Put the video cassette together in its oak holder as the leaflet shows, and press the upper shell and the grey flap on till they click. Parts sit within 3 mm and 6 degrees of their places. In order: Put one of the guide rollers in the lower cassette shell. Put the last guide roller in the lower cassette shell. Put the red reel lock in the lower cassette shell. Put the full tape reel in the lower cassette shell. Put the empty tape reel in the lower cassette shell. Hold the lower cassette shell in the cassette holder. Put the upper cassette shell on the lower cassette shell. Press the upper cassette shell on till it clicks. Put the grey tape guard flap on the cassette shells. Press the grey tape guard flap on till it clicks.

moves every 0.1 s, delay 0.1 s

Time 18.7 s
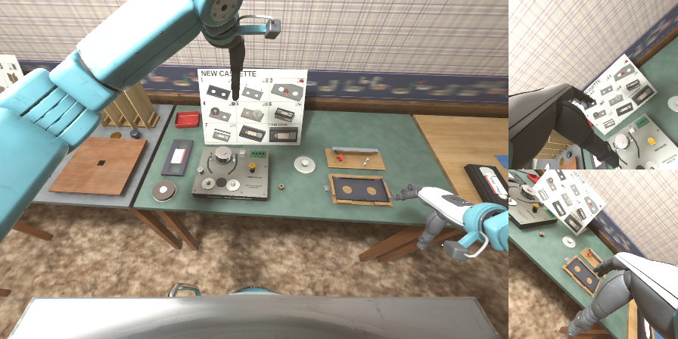C555 R593616293500600500501500600096t515488623i521606624m504606625e618579201 L492569361500600500499500400096t515512623i521394624m504394625e431548305 E500555

hold
Lm500502500
Li498500500m500519499
Li496500500m500544485
Li495500500m501556462
Lm502543456
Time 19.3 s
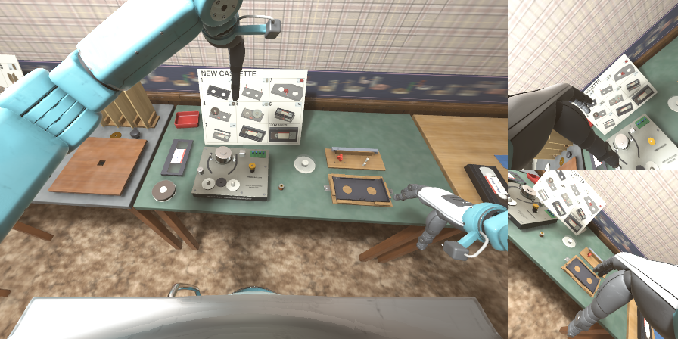C555 R593616293500600500501500600096t515488623i521606624m504606625e618579201 L492569361500600500499500400093t515512623i519394624m504414623e431548305 E500555

Li498500500m502520467
Lm501505486
Lm500502493
Lm500500495
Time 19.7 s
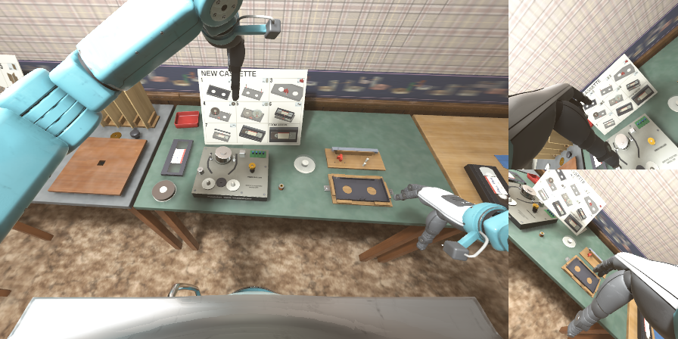C555 R593616293500600500501500600096t515488623i521606624m504606625e618579201 L492569361500600500499500400071t515512623i516395624m506456579e431548305 E500555

B502497494
B506491479
B510483461
B513477449
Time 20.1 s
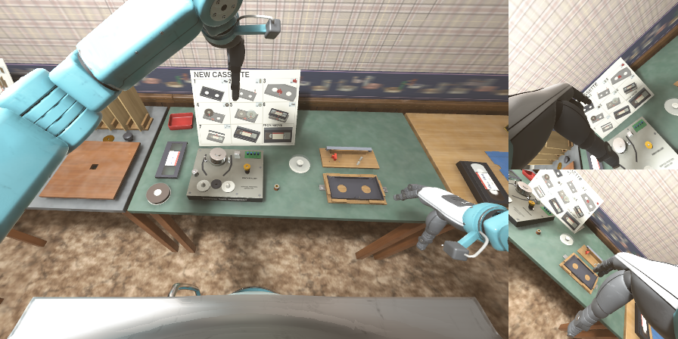C555 R593615293500600500501500600096t515488623i521606624m504606625e618579203 L492569361500600500499500400072t515512623i516395624m506456574e430548304 E500555

B514476447
B512479455
B507486470
B503494486
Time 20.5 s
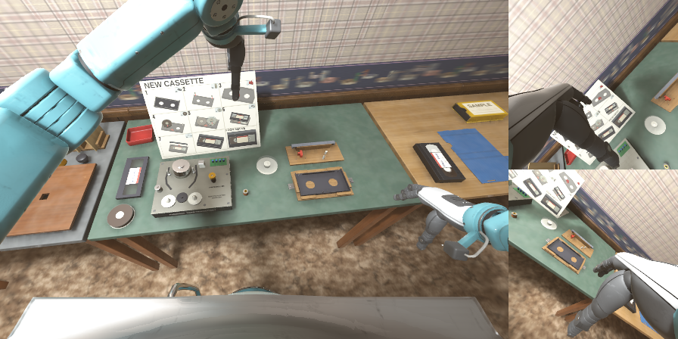C555 R593616293500600500501500600096t515488623i521606624m504606625e616579202 L492569360500600500499500400072t515512623i516395624m506456574e429548304 E500555

B505495486
B511490470
B516483453
B518479446
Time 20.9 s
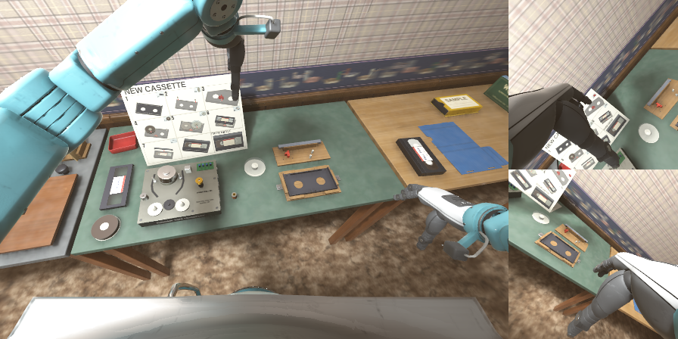C555 R593615293500600500501500600096t515488623i521606624m504606625e618579203 L492569361500600500499500400072t515512623i516395624m506456574e430548303 E500555

B517480450
B513485463
B506493481
B504496487
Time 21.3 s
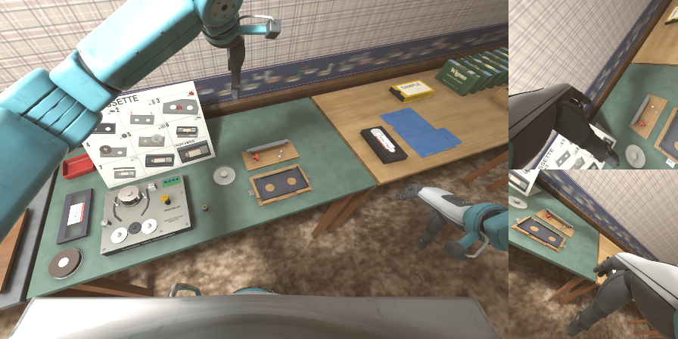C555 R593616293500600500501500600096t515488623i521606624m504606625e617579201 L492569360500600500499500400072t515512623i516395624m506456574e430548304 E500555

B509493477
B517488460
B522484448
B522483447
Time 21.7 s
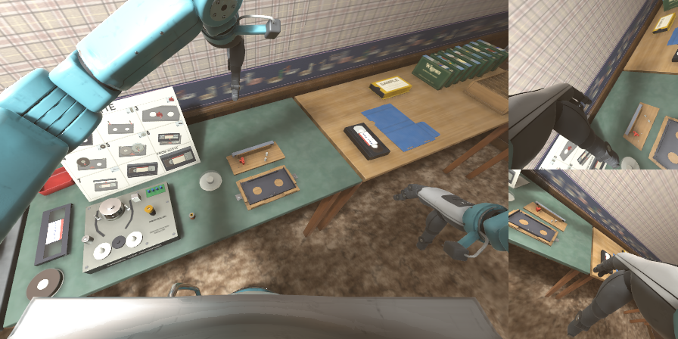C555 R593615293500600500501500600096t515488623i521606624m504606625e618579202 L492569361500600500499500400072t515512623i516395624m506456574e432548306 E500555

B518486456
B510492473
hold
hold
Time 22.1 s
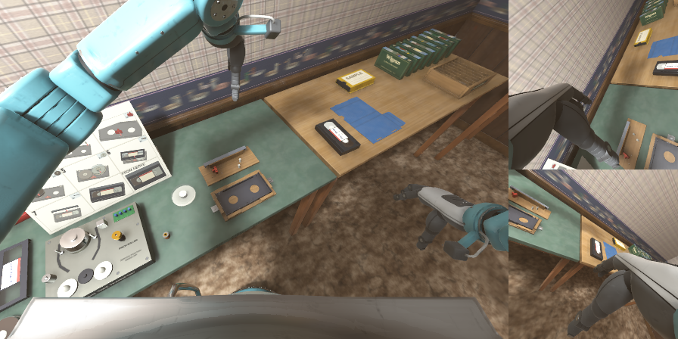C555 R593616293500600500501500600096t515488623i521606624m504606625e617579201 L492569360500600500499500400072t515512623i516395624m506456574e430548305 E500555

hold
hold
hold
hold
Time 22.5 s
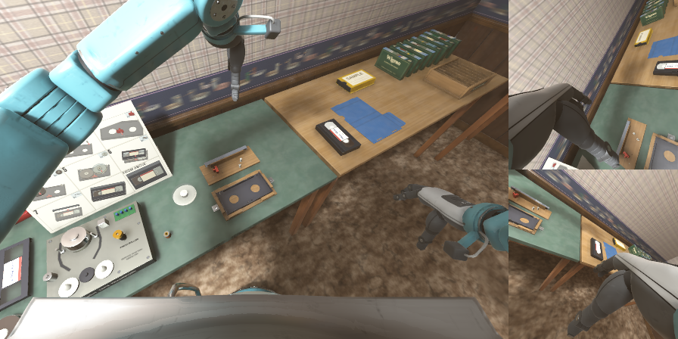C555 R593616293500600500501500600096t515488623i521606624m504606625e617579201 L492569361500600500499500400072t515512623i516395624m506456574e431548305 E500555

hold
hold
hold
R500501500 L500501500
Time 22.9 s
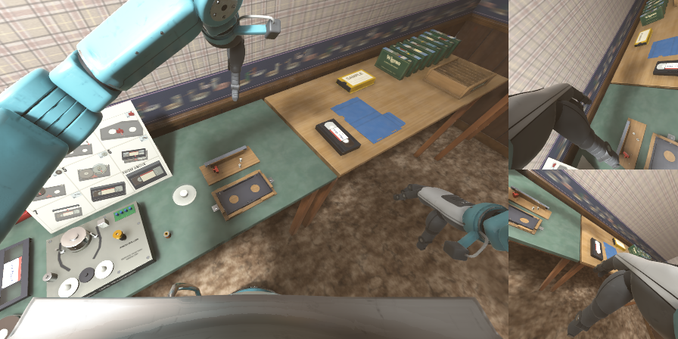C555 R593616293500600500501500600096t515488623i521606624m504606625e617579201 L492569361500600500499500400072t515512623i516395624m506456574e431548305 E500555

R500506500e495511500 L500506500e503511500
R500512501e490523500 L500512501e505522501
R501519501499500500500e491528501 L500519501e506530503
R501526501498500500500e496525502 L500524501e505533503
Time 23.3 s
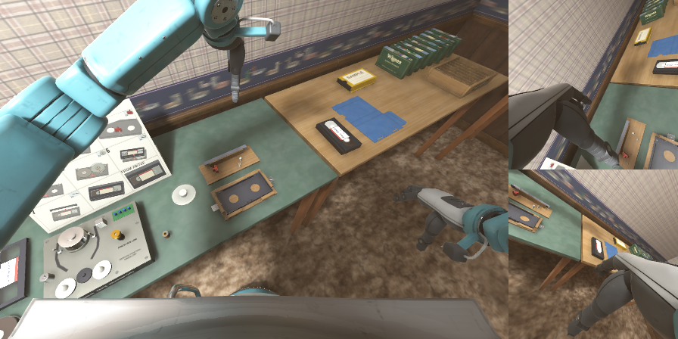C555 R593616292500600500501500600096t515488623i521606624m504606625e615581200 L492570360500600500499500400072t515512623i516395624m506456574e432550305 E500555

R500532501498500500500e498523502 L500528500e504536503
R500531501498500500500e499522503 L500527500e504534503
R500527501498500500500e500521503 L500524500499500500500e504531504
R500527501498500500500e500520503 L500523500e504530504
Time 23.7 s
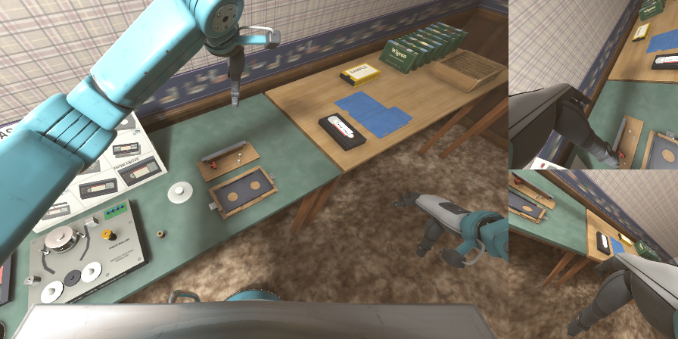C555 R593620290500600497501503600096t515488623i521606624m504606625e614581198 L492571357500600500499500400072t515512623i516395624m506456574e433555303 E500555

R500525501e500519503 L500521500e503528504
R500525501498500500500e500519503 L500521500e503527505
R500525501498500500500e500519504 L500521500e503527505
R500526501498500500500e500519504 L500522500e503528505
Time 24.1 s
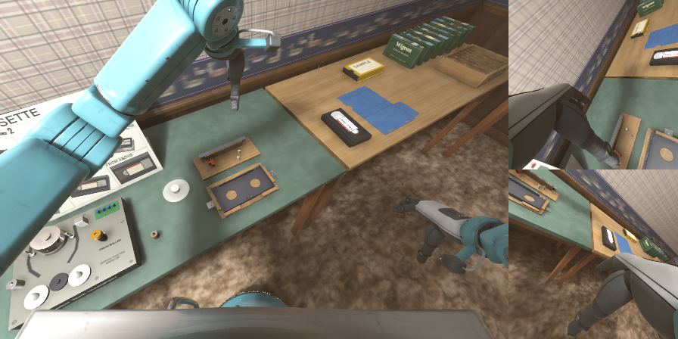C555 R593621287500600494501506600096t515488623i521606624m504606625e614580196 L492572354500600499499499400072t515512623i516395624m506456574e435558301 E500555

R500526501498500500500e500519504 L500521501e503528505
R500525500498500500500e500519504 L501520500e504527505
R500525500498500500500e500519504 L500520500e504527505
R500526500497500500500e500519504 L500520500e504529505
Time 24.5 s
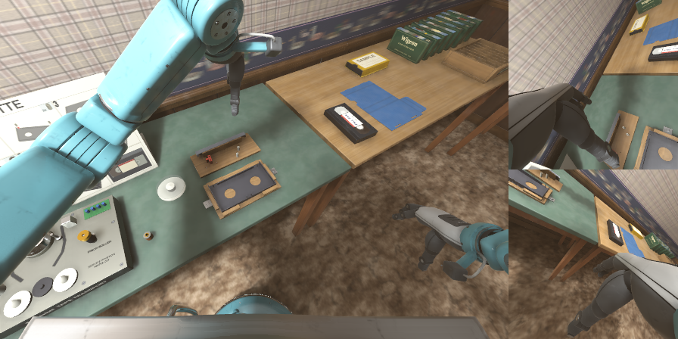C555 R593623283500600491501509600096t515488623i521606624m504606625e614579194 L492571350500600499499499400072t515512623i516395624m506456574e436561300 E500555

R500526501e501519505 L500520500e505529505
R500524501498500500500e501519505 L500519499e506529506
R500519501498500500500e501518504 L500515499e507527507
R500512500e501512503 L500508499501500500500e506518504
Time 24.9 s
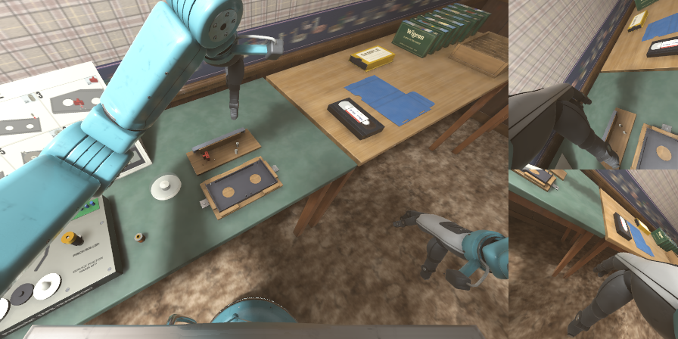C555 R593624279500599487501513599096t515488623i521606624m504606625e614578192 L492570346500600499499499400072t515512623i516395624m506456574e438563298 E500555

hold
L500499499
hold
hold
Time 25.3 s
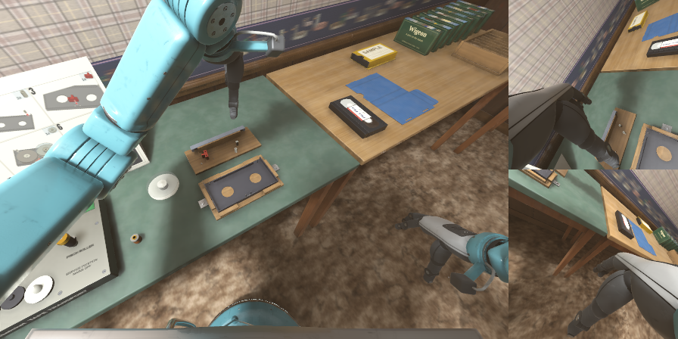C555 R593623278500599487501513599096t515488623i521606624m504606625e614578191 L492568345500600500499500400072t515512623i516395624m506456574e439565298 E500555

hold
hold
E512496
E538488
E572478
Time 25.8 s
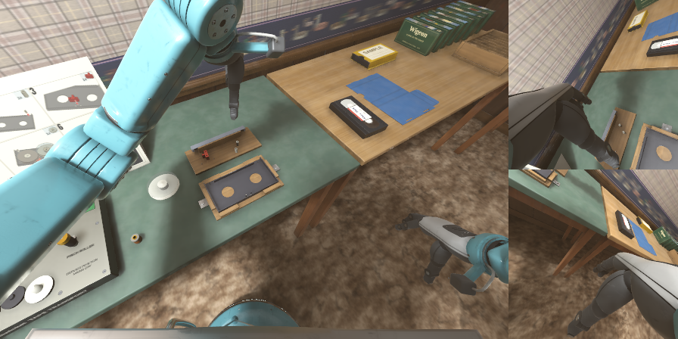C555 R594623277500599487502513599096t515488623i521606624m504606625e614578190 L493568345500600500498500400072t515512623i516395624m506456574e440565298 E501555

E602469
E620464
E621463
E604468
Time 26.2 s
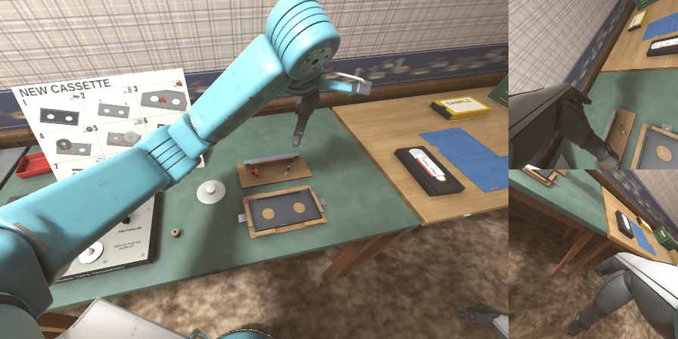C548 R604626238495599488538513592096t515488623i521606624m504606625e591581150 L536571338500600500462500408072t515512623i516395624m506456574e469568314 E522548

E572478
hold
hold
hold
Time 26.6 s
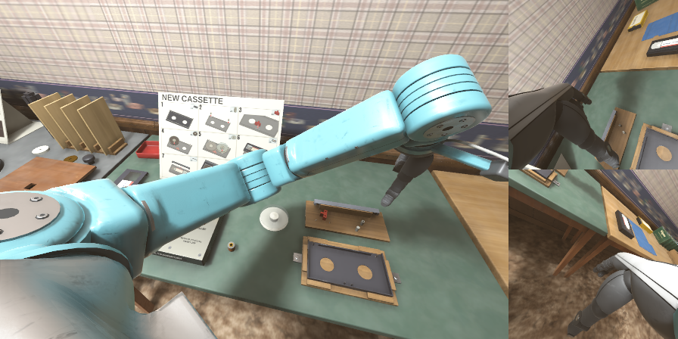C542 R601628199491599490568513572096t515488623i521606624m504606625e557583121 L573573317500600500431500428072t515512623i516395624m506456574e502570319 E543542

hold
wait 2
L500501499
L497506497500503502500t500494501i499506501e496499504
L496513496501506503500t500489501i499511501e490499509
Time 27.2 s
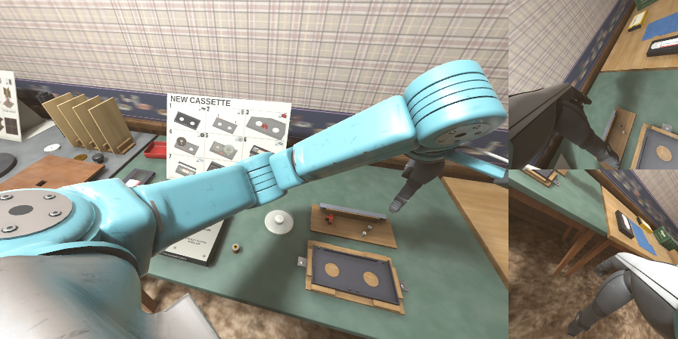C541 R600628197491599491570513570096t515488623i521606624m504606625e555583120 L575573316500600500430500429072t515512623i516395624m506456574e504571319 E544541

L499523501502510502500t500488501i500511501e482501515
L503532506502515500500t500487500i500512500e477507514
L506538509502518500500t500487500i500513500e476514510
L507540510502519500500t500487500i500513500e478516505
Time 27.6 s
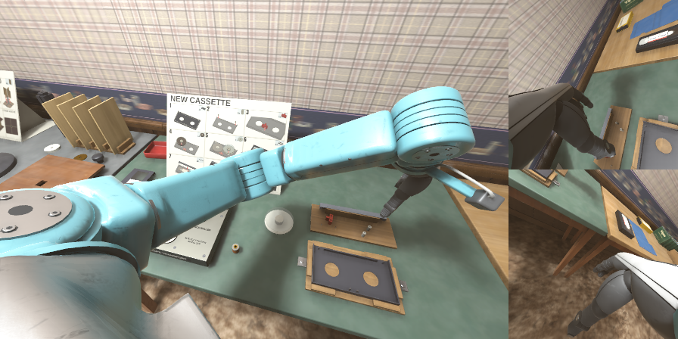C541 R600628197491599491570513570096t515488623i521606624m504606625e555583120 L574582316498600503420500440052t515499624i515407625m506456574e498571324 E544541

L507540512501519500500t500486500i500513500e480519501
L507540512500520499500t500488500i500512500e482519499
L505538513499519499500t500490500i500512500
L504536513498517499500t500491500i500512500
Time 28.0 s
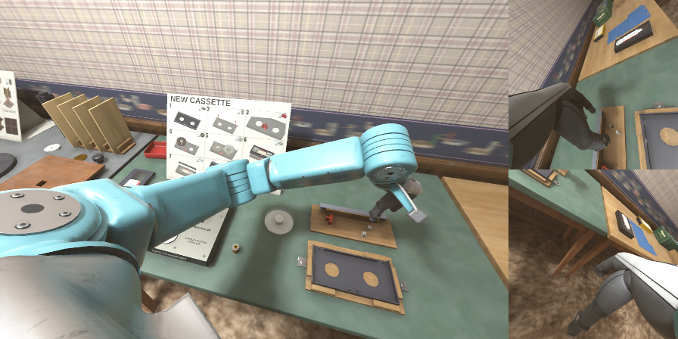C541 R600628197491599491570513570096t515488623i521606624m504606625e555583120 L578599321499600505406500465028t515483624i515424625m506456574e490579325 E544541

L502533511497515500500t500491500i500505500
L501532510497513500500t500492500i500505500
L501529508498510499500t500497500
L500525505499507499500t500498499i500504499
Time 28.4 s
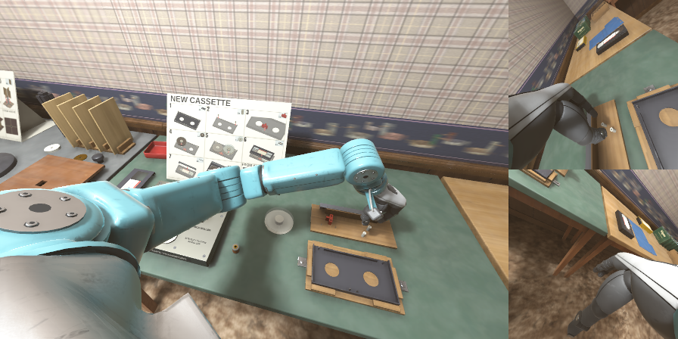C541 R600628197491599491570513570096t515488623i521606624m504606625e555583120 L579614325500600502401500486013t515473624i515433625m506457574e485582325 E544541

L500515502t501486496i502515496m500500498
Lt500497499i500503499m500500499
Lt500490497i501509497m500500498
Lt499506502i498492502m500500501
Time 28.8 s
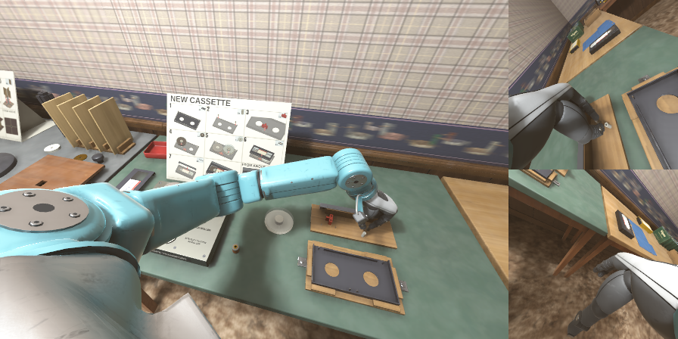C541 R600628197491599491570513570096t515488623i521606624m504606625e555583120 L579621327500600501400500493000t516464622i516444623m506456573e484584324 E544541

Li499493502
hold
Lm500500501
L500505499
